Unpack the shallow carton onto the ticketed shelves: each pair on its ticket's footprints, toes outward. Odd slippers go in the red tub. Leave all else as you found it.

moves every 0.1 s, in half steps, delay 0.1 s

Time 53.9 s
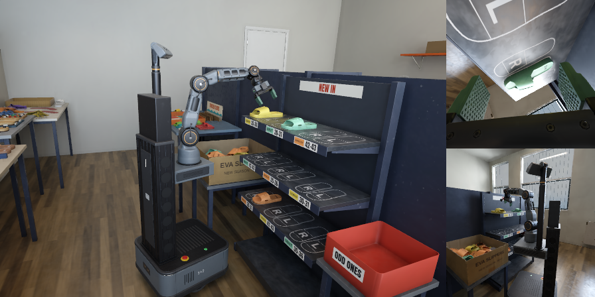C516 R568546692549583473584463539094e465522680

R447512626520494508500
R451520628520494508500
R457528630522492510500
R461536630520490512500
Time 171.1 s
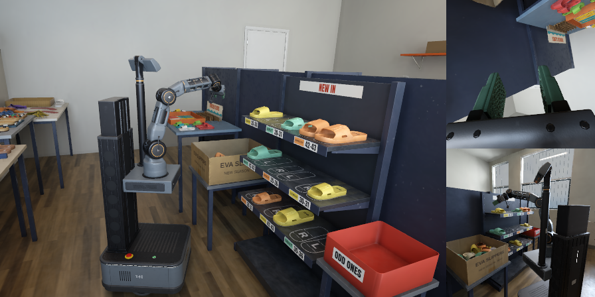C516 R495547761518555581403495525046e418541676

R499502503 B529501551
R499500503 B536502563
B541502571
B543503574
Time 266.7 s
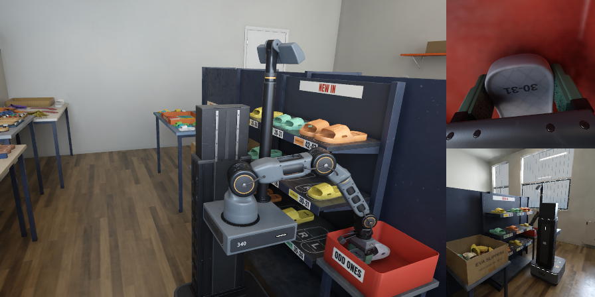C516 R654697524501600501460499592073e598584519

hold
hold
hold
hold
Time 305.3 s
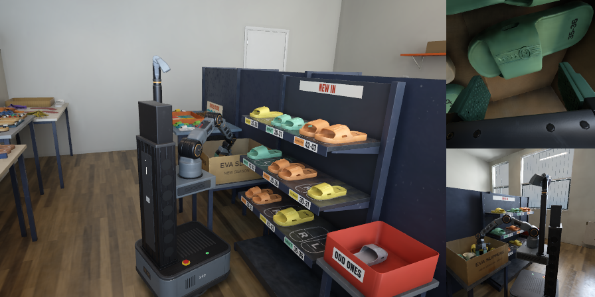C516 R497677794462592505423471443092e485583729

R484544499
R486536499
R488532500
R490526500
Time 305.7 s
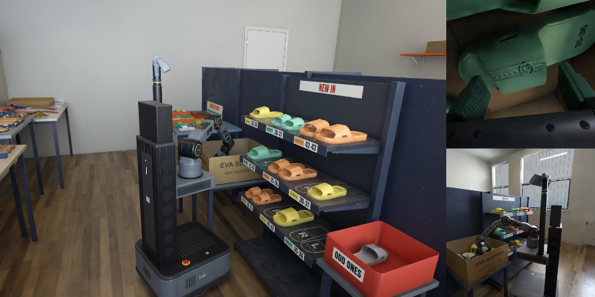C516 R494686794462592504423471443092e485587732

R494514501
hold
hold
R500500500500500500460
R500500500500500500460
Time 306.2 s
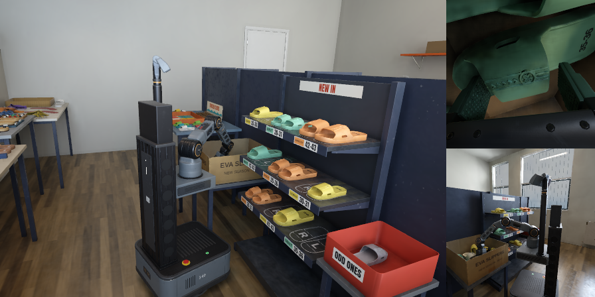C516 R493688794462592504423471443092e484589733

R500500500500500500460
R500498500500500500460
R500500500500500500460
R500500500500500500460
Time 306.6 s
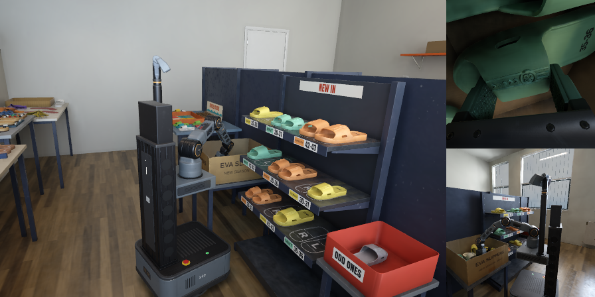C516 R493688794462592504423471443071e484589733

R500496500500500500490
R502476500500500500490
R504454501500500500490
R504438501
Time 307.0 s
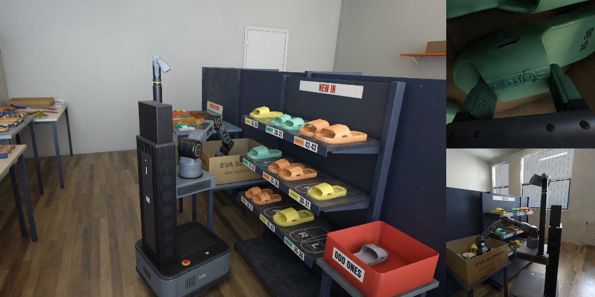C516 R493685794462592504423471443070e484588732

R504434503
R504456503
hold
hold
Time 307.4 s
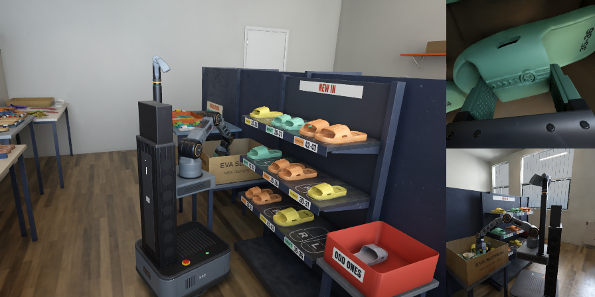C516 R494675795462592504423471443070e483581729

hold
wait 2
R502470500
R504442501
R506424503
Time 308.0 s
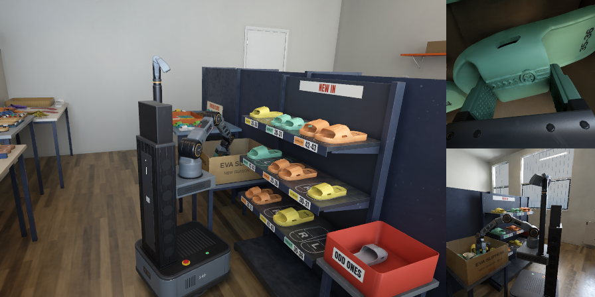C516 R494673795462592504423471443070e483580729

R505424505
R507418505
R507412503
R506408501
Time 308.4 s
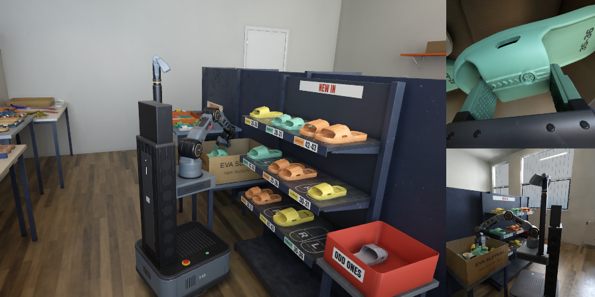C516 R495656796462592504423471443070e482573725

R505404497498500500500
R505400487496504499500
R506398471496510497500
R503410440495520495500
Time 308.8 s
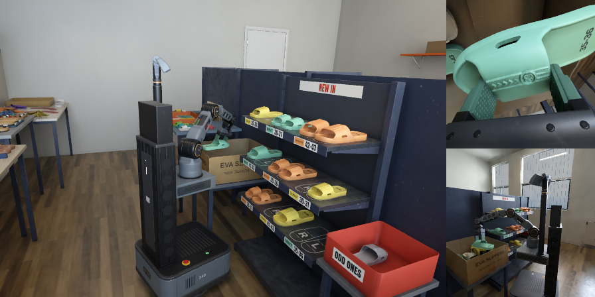C516 R496635795463593503422471444070e480566720

R500428413493530495500
R497444396495534495500
R499454388497534495500
R502464382498534498500
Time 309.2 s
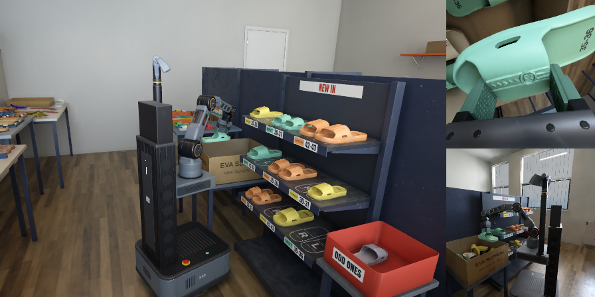C516 R497619778467594507412472462070e474550703

R505472379500536502500
R505484377501538504500
R505494375503538507500
R515508375502538509500
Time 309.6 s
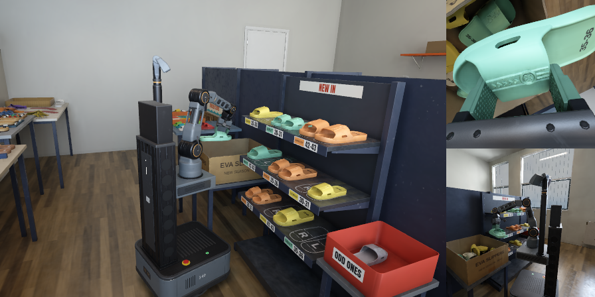C516 R497613752470594516405472487070e464540680

R529522377500540512500
R539534381497542516500
R542540384495544517500
R542544386493544517500
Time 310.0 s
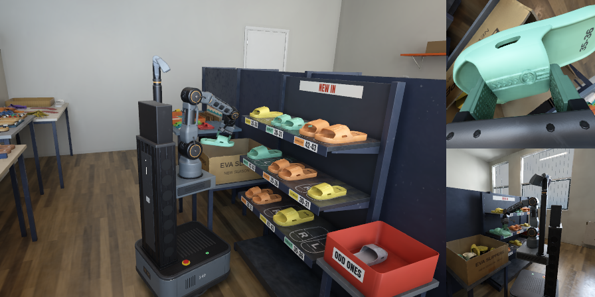C516 R503616726469591526408464515070e455538667

R541546388491546517500
R540548387490546519500
R538548387490548519500
R536550387490548519500
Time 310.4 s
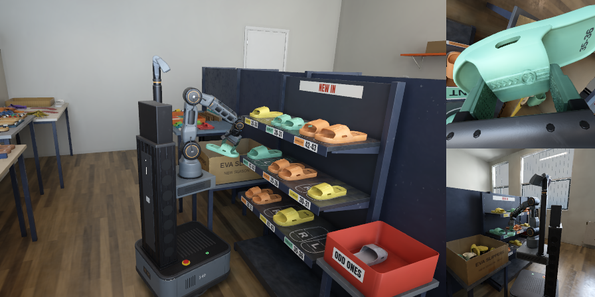C516 R511626702467589533424455546070e457538667

R534554386490548519500
R534556386493550517500
R532558386493552515500
R530562386493552513500
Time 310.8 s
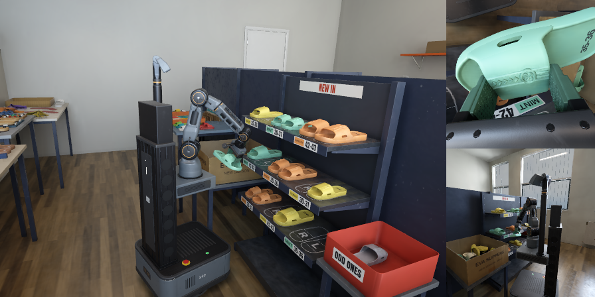C516 R518636678468586540452449572070e469540665

R530566386494552509500
R530568386495554505500
R528570385496554501500
R528574385496556499500
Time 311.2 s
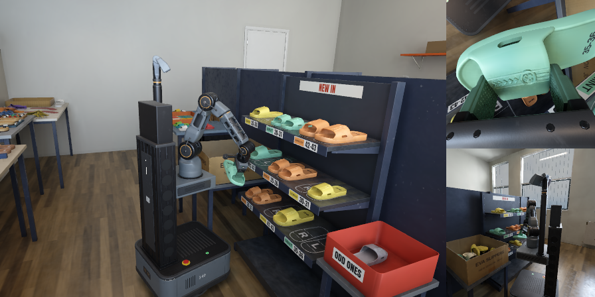C516 R525650654479586548488450585070e482545653

R530574384495558495500
R530574384492560490500
R530572382490560488500
R531568380488560488500
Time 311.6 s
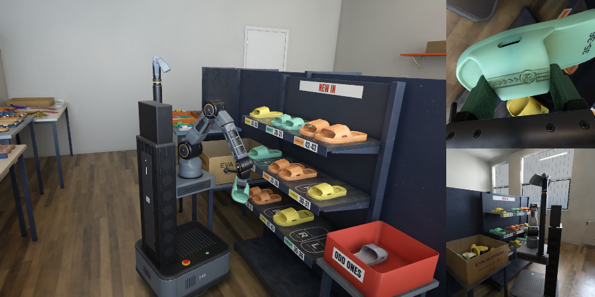C516 R531665630503587548523452585070e490553637

R531566378484562487500
R533562376482562486500
R536558374482562488500
R540554375482562488500
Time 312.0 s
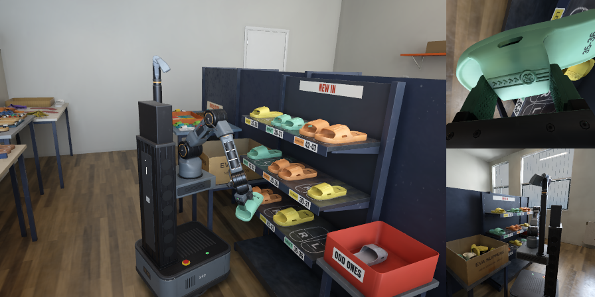C516 R538679604530590532555457572070e492563623

R545552378481562490500
R555548390481558490500
R561544412483552491500
R560536450489536494500
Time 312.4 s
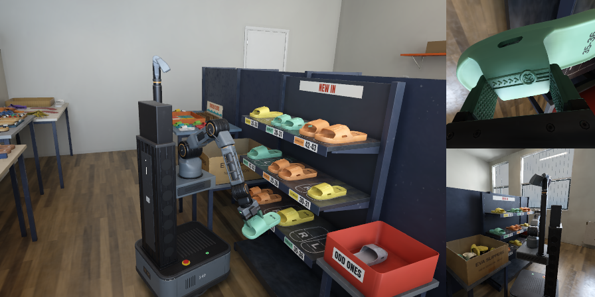C516 R548689579544590503579460547070e495575614

R554526484494518497500
R535514500
R512506500498502500500
hold
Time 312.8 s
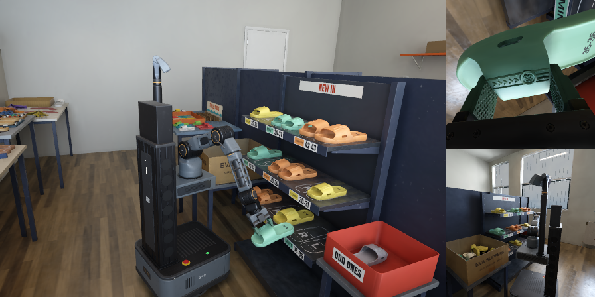C516 R558695573546588491585460535070e501583614

hold
R521504510
R541508520502500502500
R558512529501500504500
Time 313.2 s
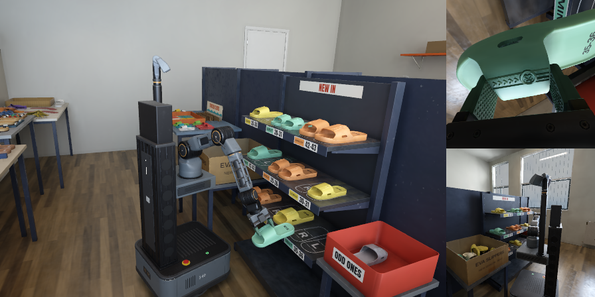C516 R560695573546588490585460535070e502583615

R567512533499500504500
R573512536499500504500
R571512534499500504500
R562512530499500504500
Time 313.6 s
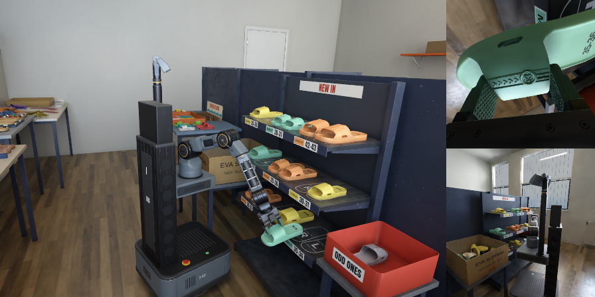C516 R574698580543590490586463535070e510589619

R552510526
R541510518
R530512512500500500500
R521510508
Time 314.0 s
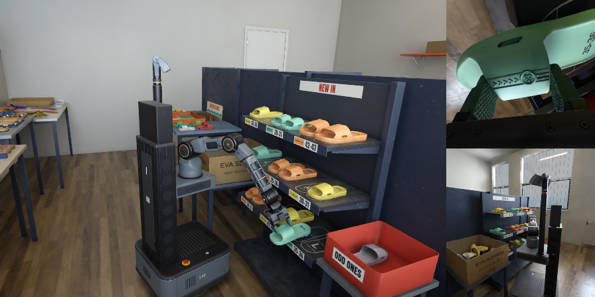C516 R585701586541591490587465535070e516595624

R513506507500500500522
R506502503
hold
R500500500
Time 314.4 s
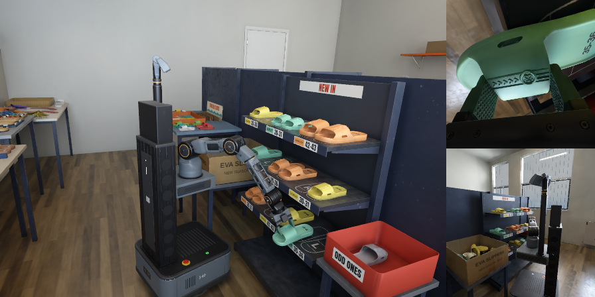C516 R589703587541591490587465535070e518598625

hold
hold
R500500500502500500500
R500498500507498497500
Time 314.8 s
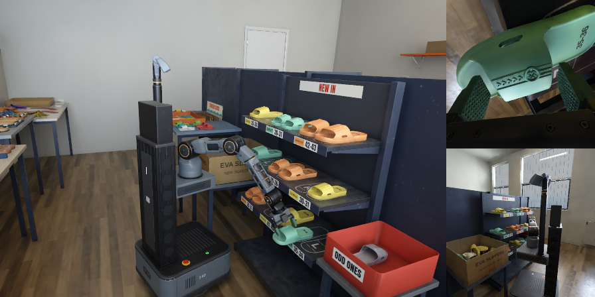C516 R589703587541591490587465535092e518598625

R500494500512494490500
R500488502520490481500
R500482502528488473500
R500478500533486464500
